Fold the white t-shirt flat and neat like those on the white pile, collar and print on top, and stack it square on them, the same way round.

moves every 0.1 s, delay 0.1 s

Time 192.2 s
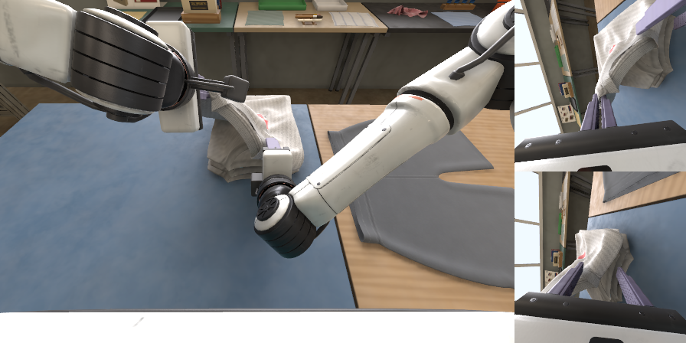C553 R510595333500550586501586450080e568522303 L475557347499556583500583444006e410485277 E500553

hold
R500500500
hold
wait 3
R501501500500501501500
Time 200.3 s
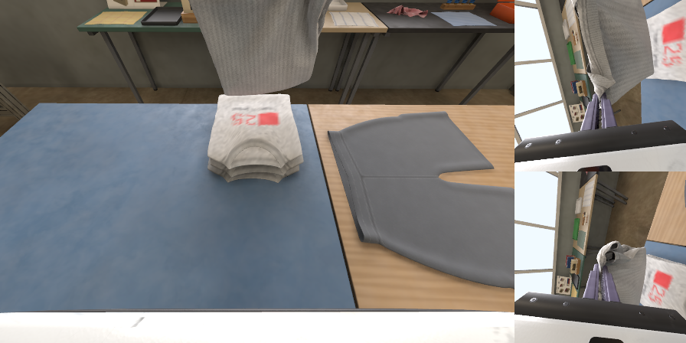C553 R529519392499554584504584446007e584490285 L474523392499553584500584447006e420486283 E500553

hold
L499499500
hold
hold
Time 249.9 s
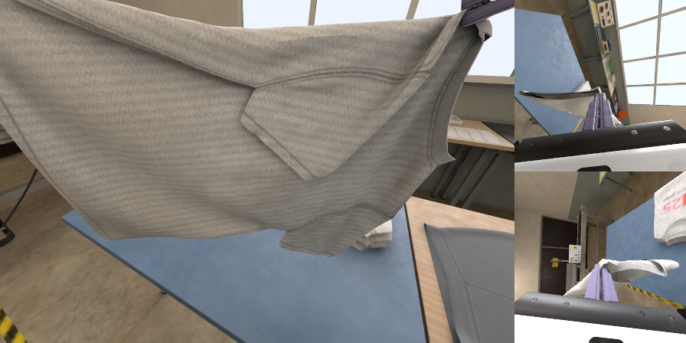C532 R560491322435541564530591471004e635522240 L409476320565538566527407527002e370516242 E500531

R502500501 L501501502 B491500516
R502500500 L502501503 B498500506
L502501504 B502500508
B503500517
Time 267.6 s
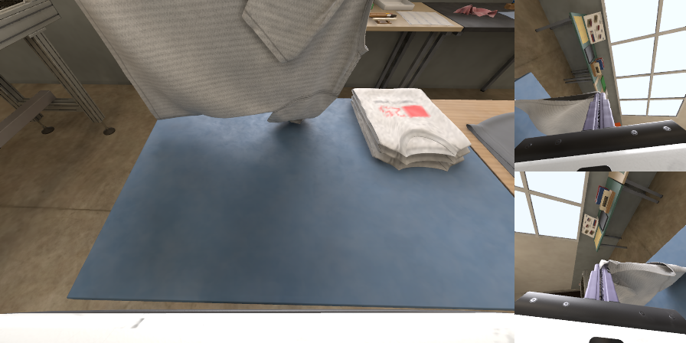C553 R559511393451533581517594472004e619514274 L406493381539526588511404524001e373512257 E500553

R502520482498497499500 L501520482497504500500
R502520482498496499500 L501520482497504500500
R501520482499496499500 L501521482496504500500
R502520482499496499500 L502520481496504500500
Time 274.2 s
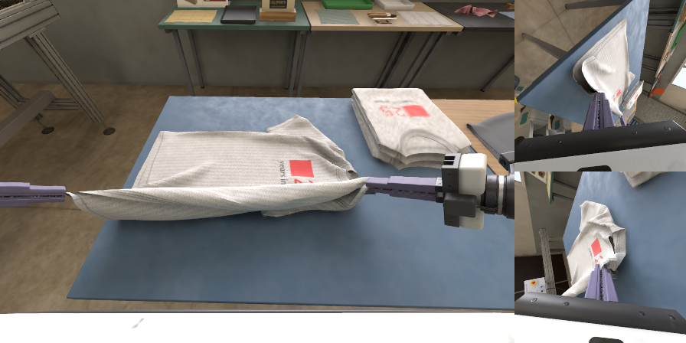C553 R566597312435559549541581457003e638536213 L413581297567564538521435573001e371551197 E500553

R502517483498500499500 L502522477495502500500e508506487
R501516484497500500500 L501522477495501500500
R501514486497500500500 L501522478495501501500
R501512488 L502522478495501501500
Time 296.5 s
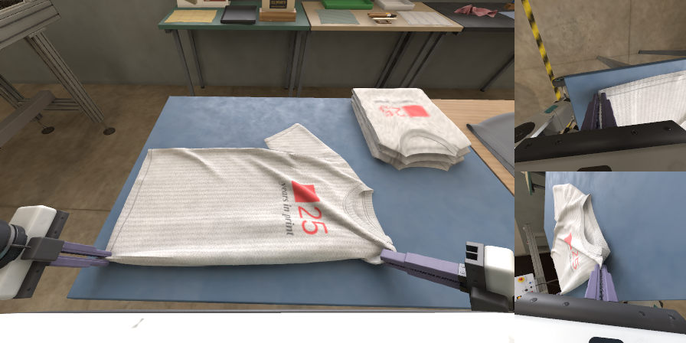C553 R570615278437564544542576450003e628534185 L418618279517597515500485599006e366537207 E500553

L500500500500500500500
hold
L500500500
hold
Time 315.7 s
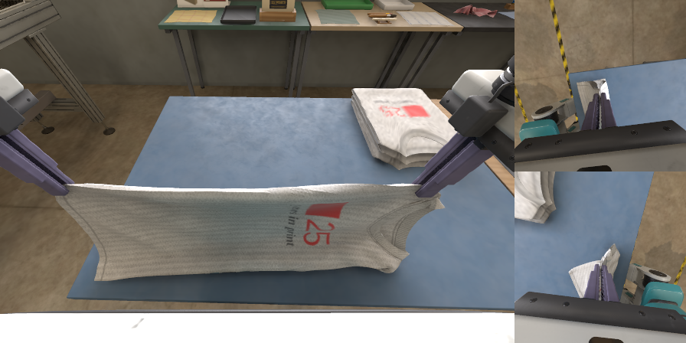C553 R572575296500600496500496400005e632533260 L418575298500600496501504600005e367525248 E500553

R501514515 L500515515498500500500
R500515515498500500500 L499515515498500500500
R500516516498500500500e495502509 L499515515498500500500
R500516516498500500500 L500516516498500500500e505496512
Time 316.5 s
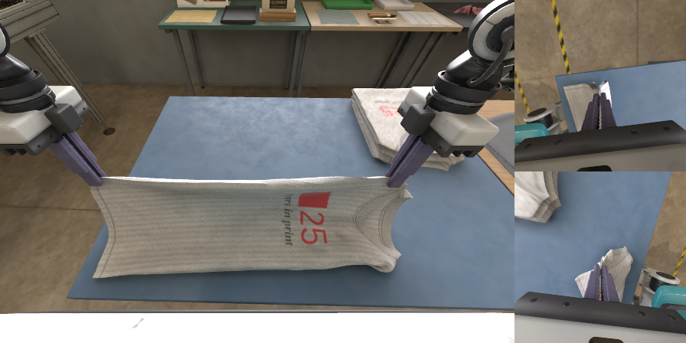C553 R573589309500599488500488401005e627537267 L418589311500599488501512599005e372523260 E500553

R500516514497500499500 L500516514498500500500
R500516514497500500500 L500516514497500500500
R500516514498500500500 L500516514497500500500
R500516513498500500500 L500515513497500500500
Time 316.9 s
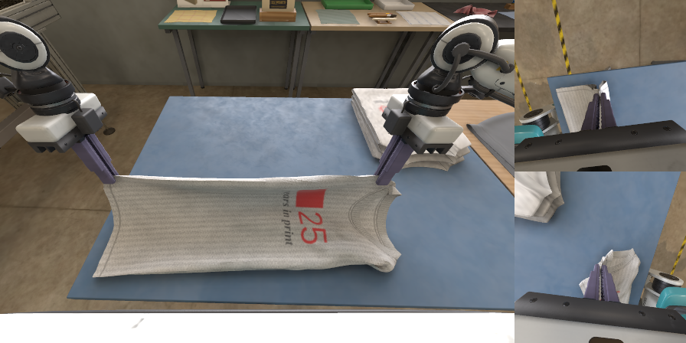C553 R573596315500599483500483401005e624540272 L418596317500599484501516599005e375525267 E500553

R500516512497500500500 L500515512498500500500
R500515512497500500500 L500515512498500501500
R500514512497500500500 L500515512497500501500
R500514512497500500500 L500515512497500500500
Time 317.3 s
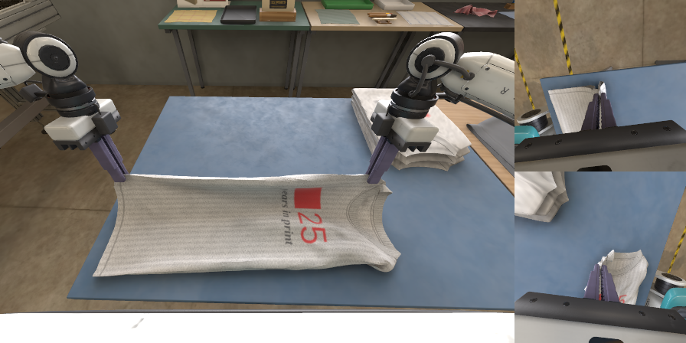C553 R573603321500598479500479402005e620543277 L418603323500598479501521598005e379526273 E500553

R500514511498500500500 L500514511498500500500
R500513510498500500500 L500512510498500500500
R500512510498500500500 L500512510498500500500
R500512510498500500500 L500512510498500500500
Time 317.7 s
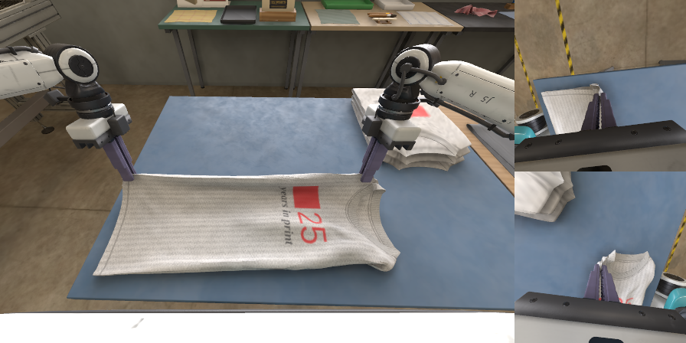C553 R573609325500597475500475403005e616545281 L418609328500597475501525597005e384529280 E500553

R499511509 L501511509498500500500
R499510508499500499500 L501509508e509502509
R500509507498500499500 L500509507499500500500e508501507
R500508506 L500508507499500500500
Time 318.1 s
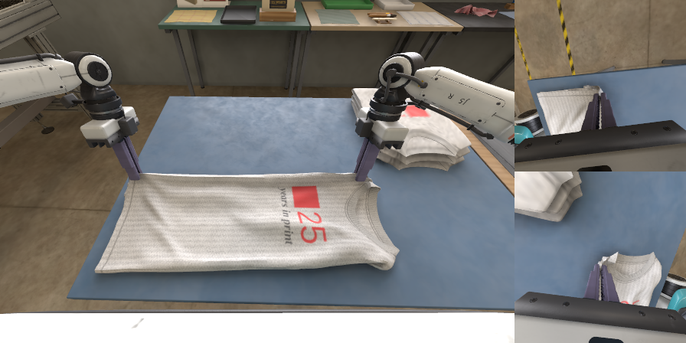C553 R572614329500596472499472404005e611547284 L418614332500596471501529596005e389532284 E500553

R500507506499500500500 L500508506499500501500
R499506506 L501506505499500501500
R499505504 L500505504499500500500
R500503502500500500500
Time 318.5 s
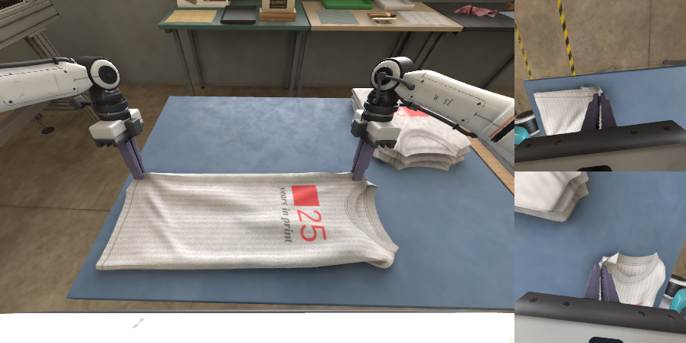C553 R572617332500595470499470405005e608549287 L418617334499595470501530595005e392533287 E500553

hold
hold
hold
hold
R499501503 L501502503
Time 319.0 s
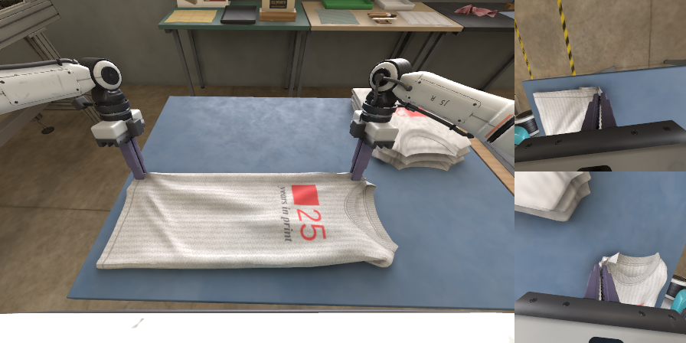C553 R572618333500595470499470405005e608549287 L418617335500595469501531595005e393533288 E500553

R499503505 L501504505
R499503505 L502504505
R499502504500500500509 L501502504500500500509
hold
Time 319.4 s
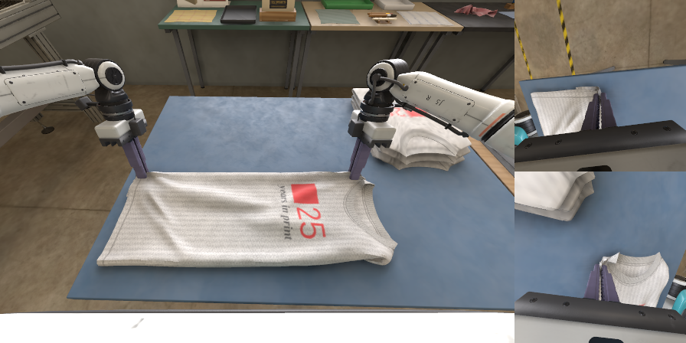C553 R572618334500595469500469405005e606549288 L419619337500595469501531595005e395534289 E500553

hold
hold
hold
hold
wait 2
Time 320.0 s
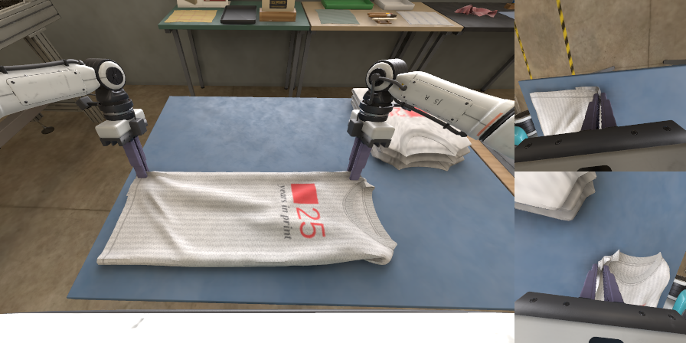C553 R572619335500595470500470405014e606549288 L419619337500595469501531595005e395535289 E500553

hold
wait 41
R500500500500500500512 L501500500500500500512
hold
R500499501 L500499501
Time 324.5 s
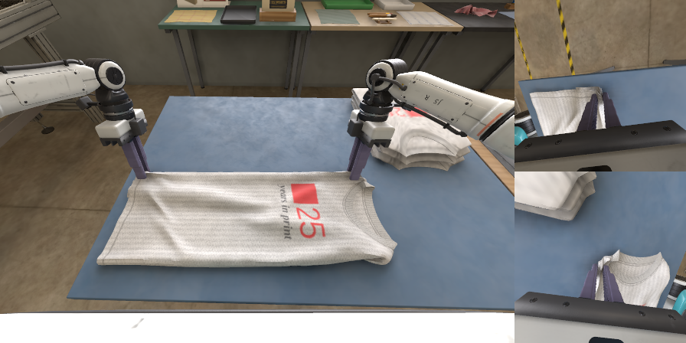C553 R572619335500595470500470405014e606549288 L419619337500595469501531595014e395534289 E500553

R500496502 L500496502501500500500
R500492503502500500500 L500491503502500500506
R500487504503500500500 L500487504503500500500
R500483505504500500506 L500484504504500500504
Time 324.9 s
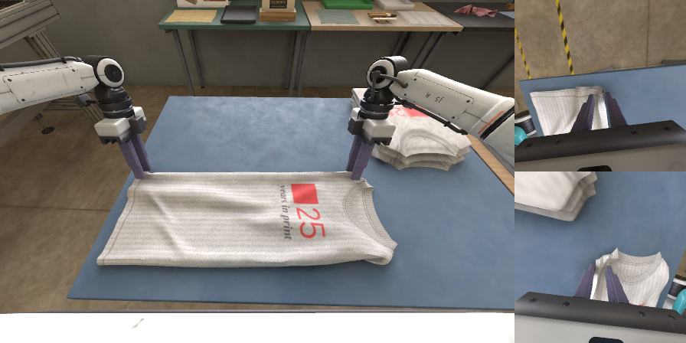C553 R571617335500596471500471404026e606548288 L419617338500596471501529596027e395534289 E500553

R500481504506500500500 L500481505506500500500
R500482503506500500500 L500482504506500500500
R500488502504500500500 L500488502504500500500
hold
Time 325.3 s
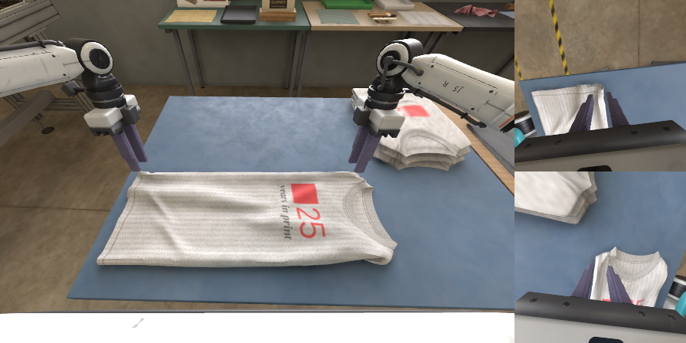C553 R571609337500598478500478402032e609545287 L419609340500598478501522598031e391530286 E500553

hold
hold
R499499499500502500500 L501499497500498500500
R497498499500505500503 L503497494500495500503
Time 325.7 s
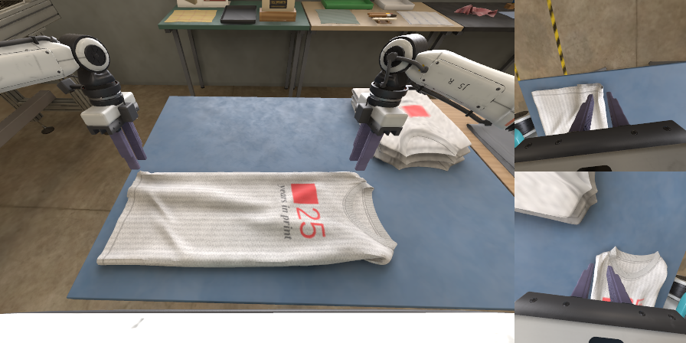C553 R572608337500598480499480402032e610545286 L419608340500598479501521598031e390529285 E500553

R496497500500506499500 L505496492501493500500
R495496500500507499504 L506496490501493501505e493492492
R494495499501509499500 L507496488501492501500e494493494
R492495499501510499504 L509495487501490501500
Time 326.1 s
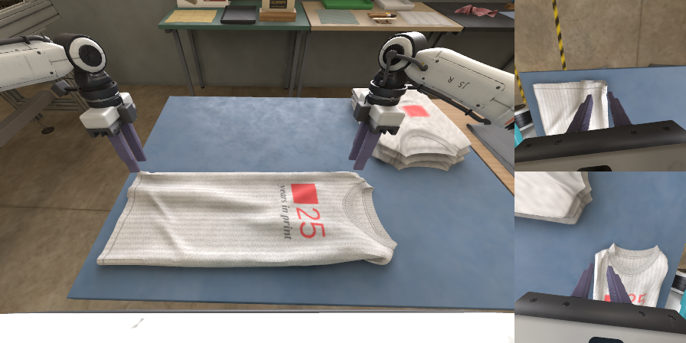C553 R570607337499598480491480403035e609544287 L421607336501598481492519598036e388528283 E500553

R491495499501510499500 L510495486501489500500
R489495499501511498500 L511495486501489500504
R488495498501513498500 L513495484501488501500
R487496498501513498505 L515496484501486501503
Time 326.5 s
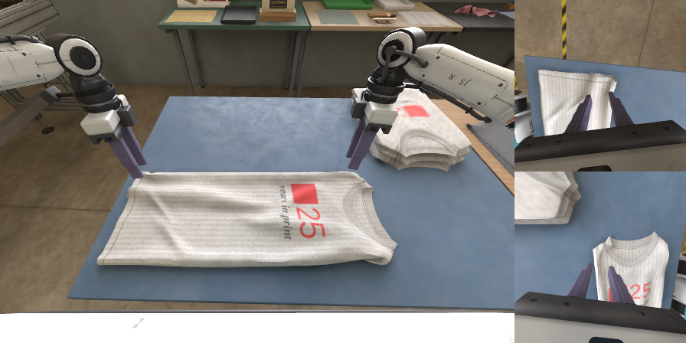C553 R566605337498598482475482405039e609544287 L425605330503599483476517596040e384526279 E500553

R485496498501514499500 L516496483502486501500
R483496497501514499503 L518496483502486501503
R481497496501515498500 L519497483501485501500
R479498497501515498503 L521498483501484501503
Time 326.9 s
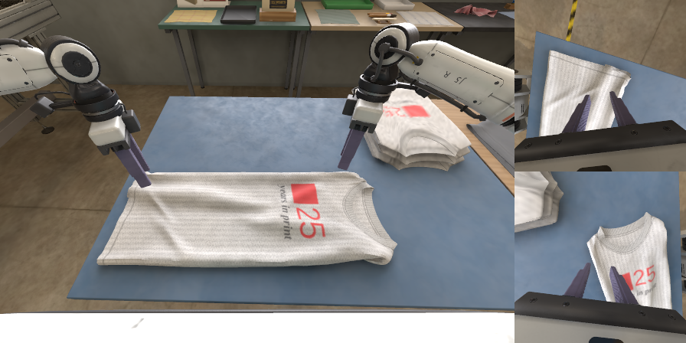C553 R560603336497599484455484412047e608544288 L432603323504599487456513589046e381525275 E500553

R478499497501516498500 L523499482502484501500e499495498
R477499496501516498503 L525499482502484501503e501493500
R474500495501516498500 L527500483502484500500
R473501495502516498503 L527501483501484500503
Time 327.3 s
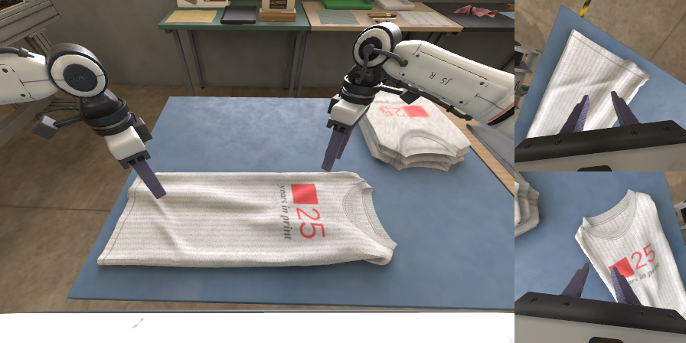C553 R550602334497599486435487425053e604544290 L442602315505600491436510576052e381523275 E500553

R471502495502516498500 L528501483501484501500
R471503495501516498503 L530502484502484501503
R470503494501516498500 L531503485502484501500
R468504494501516499500 L531504485502484501500e519492517
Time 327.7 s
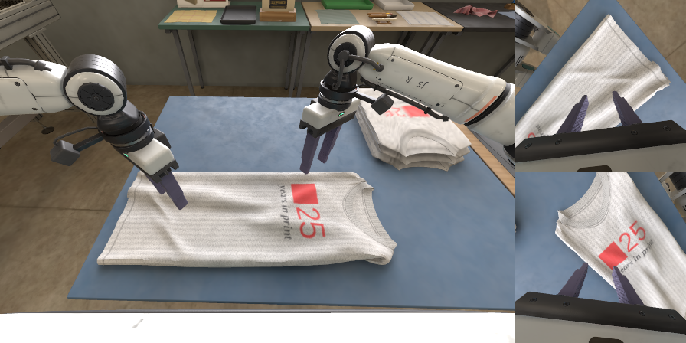C553 R538603332497599489418491443059e598545294 L454603308505600496419506559058e385522279 E500553

R468505494501515499500 L532505485502484501500
R469505494501514498505 L532505486501485500505
R468505494501514498500 L531505487501486500500
R468505494501514498500 L531506488502486500500
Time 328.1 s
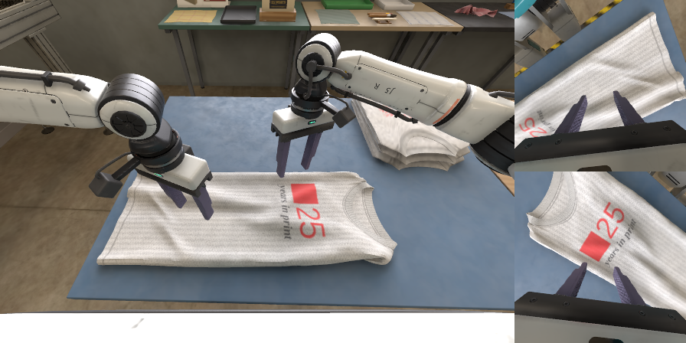C553 R524605330498600491407495463064e589546298 L468605302503600499408503539063e395519287 E500553

R469506495502513499500 L531506489502487501500
R470507495502512499504 L529506490501488501504
R472506494501511499500 L527506491501489500500e530498514
R474506495501510499500 L525506491502490500500
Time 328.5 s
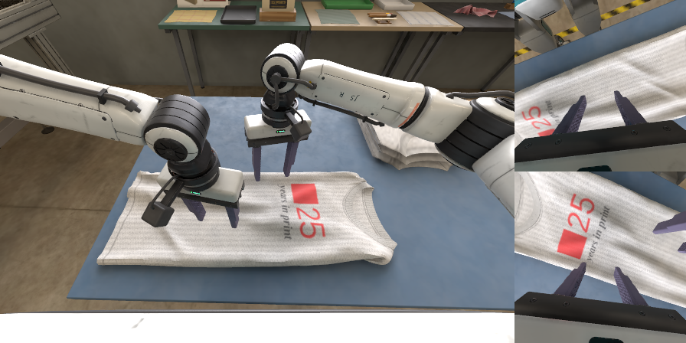C553 R510607327499600493402498482068e579548301 L481607296501600502402501520067e408519296 E500553

R477505495501508499500 L523505492502491500500
R479505496501507499500 L521505494501492500500
R482504497501507500500 L518504496500493500500
R486504497500505500503 L514503496500495500503
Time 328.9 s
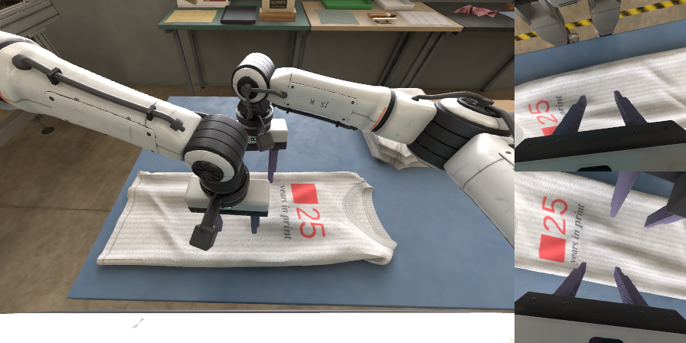C553 R500610325500600494400500495068e569549302 L492610293500600505400500506067e421519300 E500553

R492502498500503500500 L508502497
L502501499501499499500
L500500500
L500500500500500500500
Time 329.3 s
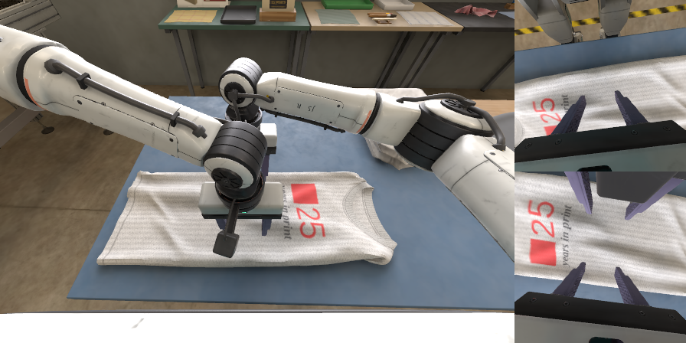C553 R496611324500600495400500501071e566549302 L495611292500600505400500501070e426519301 E500553

hold
hold
hold
R500504500 L500503500
R500507500 L500507500
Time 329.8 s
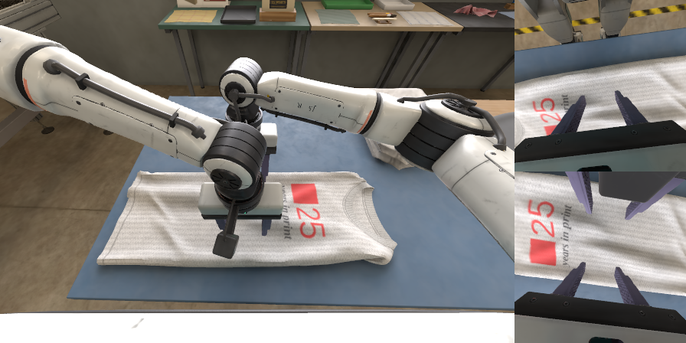C553 R496611324500600495400500501071e566549302 L496611292500600505400500501070e426519301 E500553

R500511500 L500511500
R500513500 L500513500
R500512500 L500512500
R500509500 L500509500
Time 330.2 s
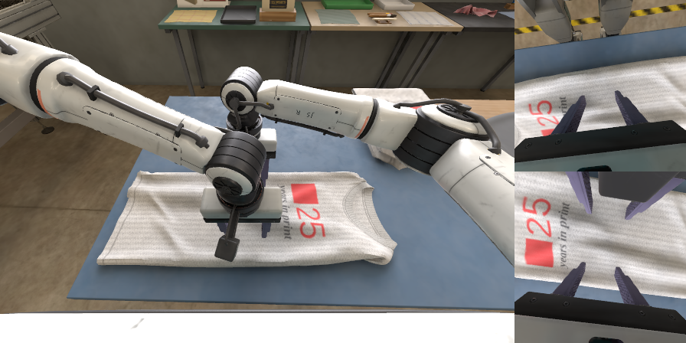C553 R496615324500600495400500501071e566551302 L496615292500600505400500501070e426522302 E500553

R500505500 L500504500
L500501500
hold
hold
R500502500 L500502500
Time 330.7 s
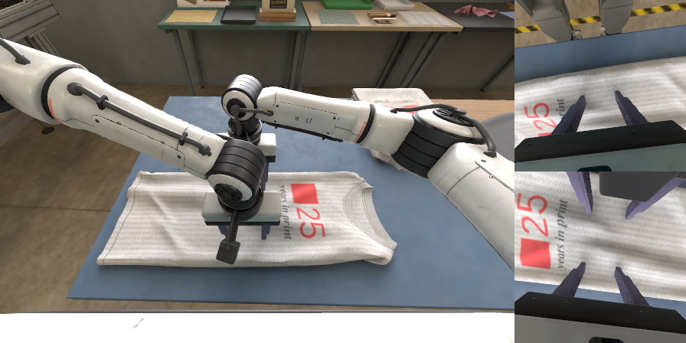C553 R496618324500600495400500501071e566552302 L495618292500600505400500501070e427523302 E500553

R500504500 L500504500
R500505500 L500505500
R500505500 L500505500
R500505500 L500505500
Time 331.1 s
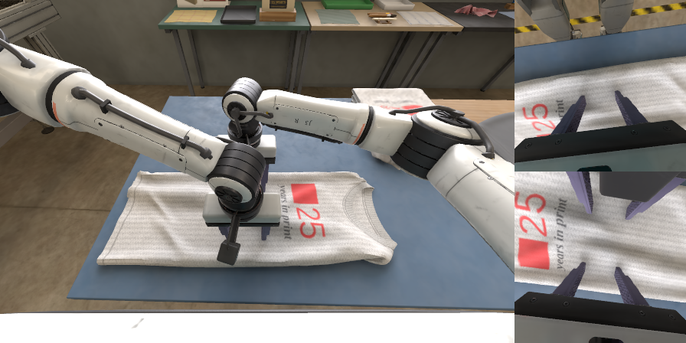C553 R496619324500600495400500501071e566553301 L495619292500600505400500501070e427524302 E500553

R500505500 L500505500
L500503500500500500497
L500502500500500500509
hold
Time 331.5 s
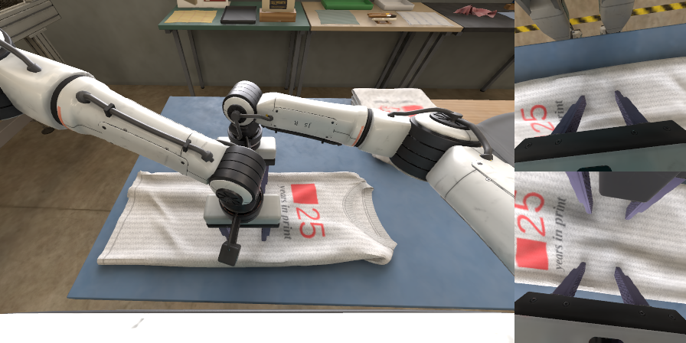C553 R496620325500600495400500501071e566554301 L496620292500600505400500501070e427525303 E500553

hold
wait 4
R501503500500500500495 L500503500500500500497
R502503500500500500490 L501503500500500500492
Le504498500
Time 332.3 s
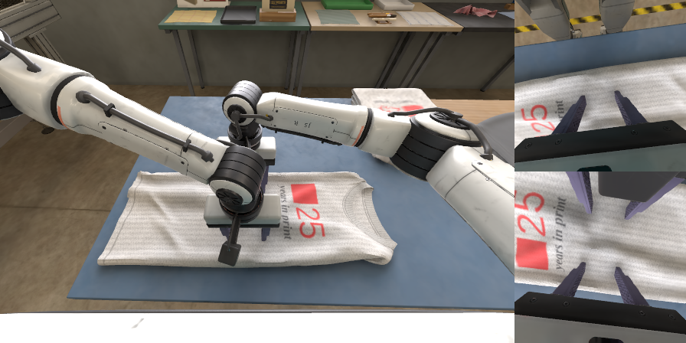C553 R496620325500600495400500501071e566554301 L496620292500600505400500501069e427525303 E500553

R503503500499500500490 L502503500500500500490
R503503500499500500496
R503503500500500499492 L502502500499500500493
R503503500 L503503500
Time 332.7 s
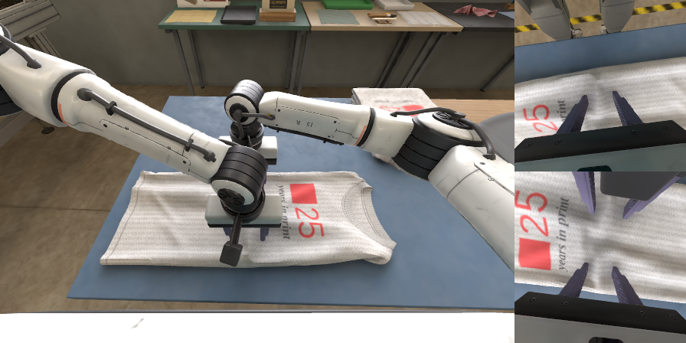C553 R496620325500600495400500501057e567554301 L496620292500600506400500501059e428524303 E500553

R503503500500500500496 L503503500500500500495
R504503500
R503503500499500500495 L502503500500500500496
R503503500 L503503500
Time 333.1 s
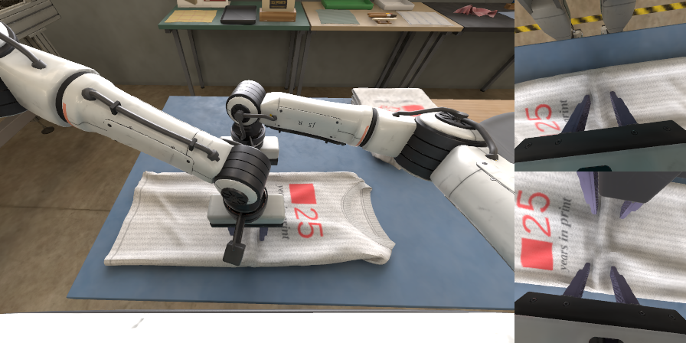C553 R497620325499600496400499501049e568554301 L497620292500600505400500501048e429524303 E500553

R503503500499500499495 L502502500500500500495
R504503500 L502503500
R504503500500500500496 L502503500500500500496
R504503500 L502502500
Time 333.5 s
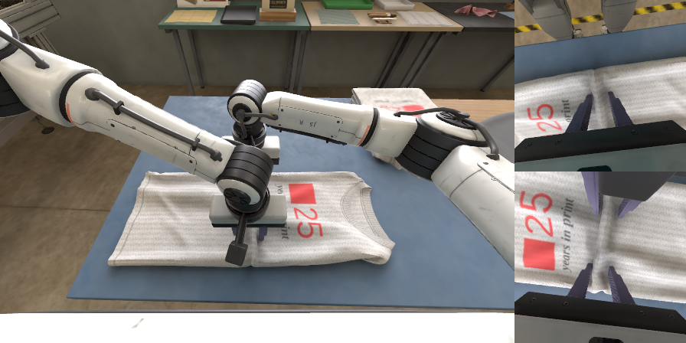C553 R498620325500600495400500500039e568553301 L498620292500600506400500501039e430524303 E500553

R503503500500500500495 L502503500499500500495
R503503500 L503503500
R503503500499500499495 L502502500500500500495
R504503500 L502503500
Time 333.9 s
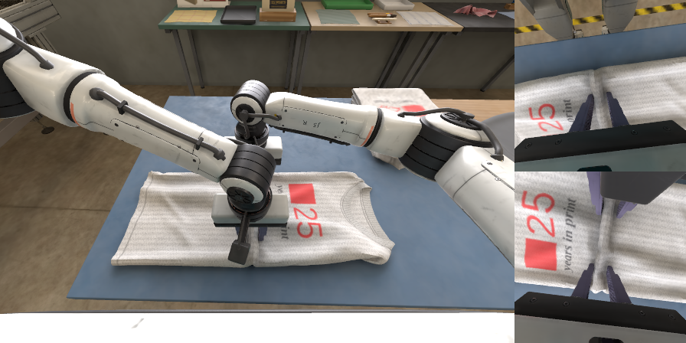C553 R499620325499600495400499500031e570554301 L499620292500600505400500501031e431525303 E500553

R503503500500501500495 L502503500500500500495
R503503500 L503503500
R504503500500500499495 L502503500500500500495
R504503500 L502503500
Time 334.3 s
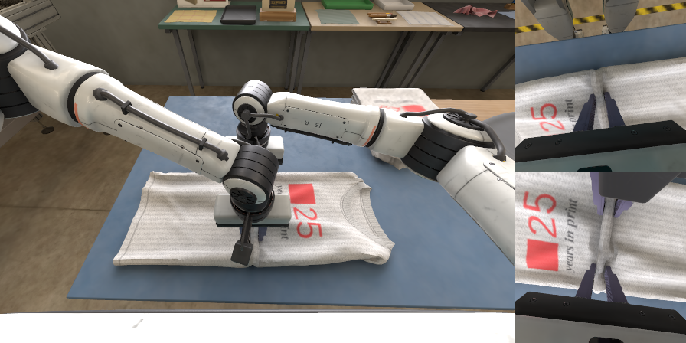C553 R500620325499600495400499501023e571554301 L500620292500600505400500501023e432525304 E500553

R504503500499500499494 L502503500500500500495
R504503500
R504503500500500500495 L502503501500500500494
R504503500 L503503501
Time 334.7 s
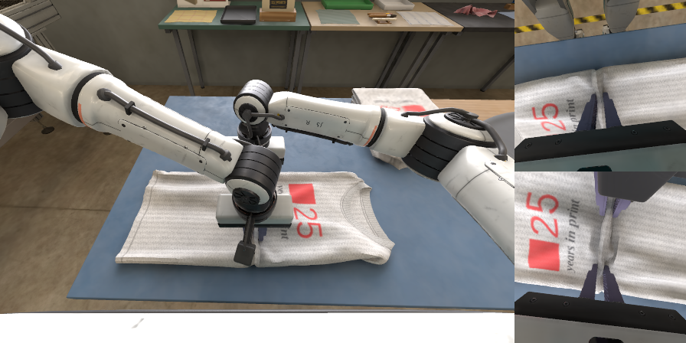C553 R501620325500600495400500500015e571554301 L501620292500600505400500501015e433525304 E500553

R504503500500501499496 L503503500500500500496
R503503500 L502503500
R503503500 L502503500
R504503500499500500500 L503503500
